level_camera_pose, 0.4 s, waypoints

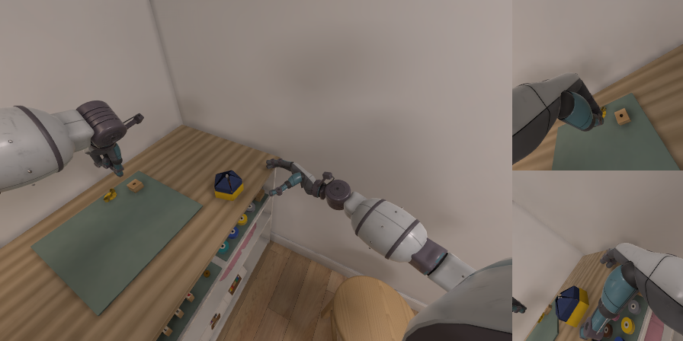R 54 591 575, -98 18 -3, -2 6 100, 119, tips 21 -24 146, 30 141 147, 6 140 149. L -469 499 516, 0 100 0, 91 0 -42, 0, tips 21 -49 154, 25 -65 155, 9 -54 89. Base. Head -24 44. Camera 1465, 0 69 72, 100 0 0
R514648394402518497498506600119t500500500i500500500m500500500 L383625379500600500591500458000t500500500i500500500m500500500 B500500500 E500500

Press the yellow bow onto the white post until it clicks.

Ri500499500 L361645379500600500600500499015t500515499i498482500m500500504
